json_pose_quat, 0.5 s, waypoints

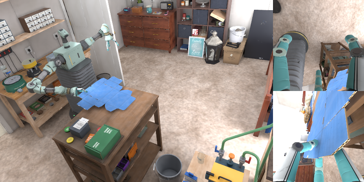R 501 -305 899, 79 55 -26, -32 1 -95, 0, tips 0 -9 146, 5 4 146, -5 5 145. L 316 403 1036, 18 0 -98, 82 56 15, 142, tips 0 82 147, 71 -41 147, -71 -41 147. Base. Camera 1910 -1314 2053, -49 63 -60, 84 53 -13
{"right": {"position": [0.501, -0.305, 0.899], "rotation": [0.562, -0.665, 0.436, -0.227], "gripper": 0.000, "thumb": [0.000, -0.009, 0.146], "index": [0.005, 0.004, 0.146], "middle": [-0.005, 0.005, 0.145]}, "left": {"position": [0.316, 0.403, 1.036], "rotation": [0.079, 0.469, 0.879, 0.041], "gripper": 0.142, "thumb": [0.000, 0.082, 0.147], "index": [0.071, -0.041, 0.147], "middle": [-0.071, -0.041, 0.147]}, "base": [0.000, 0.000, 0.000]}

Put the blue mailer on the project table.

{"right": {"position": [0.498, -0.308, 0.857], "rotation": [0.577, -0.653, 0.435, -0.224], "gripper": 0.024, "thumb": [0.000, 0.013, 0.132], "index": [-0.020, -0.012, 0.124], "middle": [0.020, -0.012, 0.123]}}
